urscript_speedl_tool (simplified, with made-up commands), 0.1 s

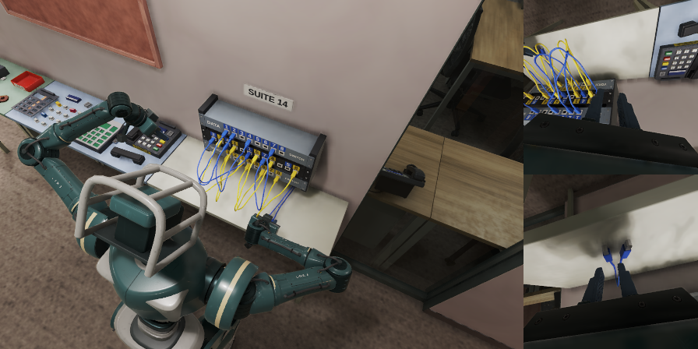R 83 1125 580, 34 71 62, -87 -1 49, 26. L -332 819 761, 33 90 28, -65 0 76, 26. Base. Camera 1929, 3 81 59, 100 -4 0

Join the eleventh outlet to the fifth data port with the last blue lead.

right: speedl(in_tool([0.021, -0.016, 0.028, 0.00, 0.04, 0.00]), a=5)
right: rq_move(196)
left: speedl(in_tool([0.000, 0.000, 0.000, 0.00, 0.00, 0.00]), a=5)
left: rq_move(195)
set_base([0.000, 0.000, 0.00])
